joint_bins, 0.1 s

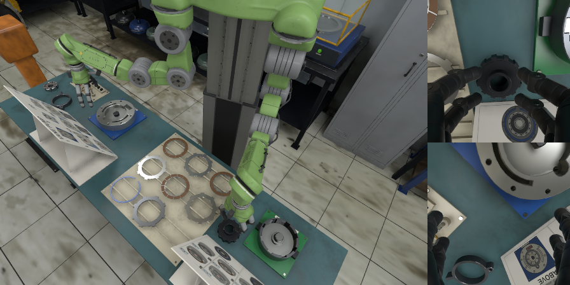R joints 81 -6 75 42 124 143 16, 154 -644 110, 0 0 -100, 89 45 0, 126, tips 18 -74 147, 18 74 147, -18 74 147, -18 -74 147. L joints 0 -16 73 55 122 145 7, 491 194 83, 0 0 -100, 43 90 0, 41, tips 18 29 147, 18 -28 146, -18 -29 146, -18 29 146. Torso joints 780. Base. Camera 827 187 917, -60 -17 -78, -33 94 5

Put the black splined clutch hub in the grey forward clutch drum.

128 128 129 128 128 128 128 255 128 128 128 128 128 128 128 128 128 128 128 128 127 132 125 125 132 122 133 82 128 128 128 128 128 128 128 128 128 128 128 128 127 128 128 128
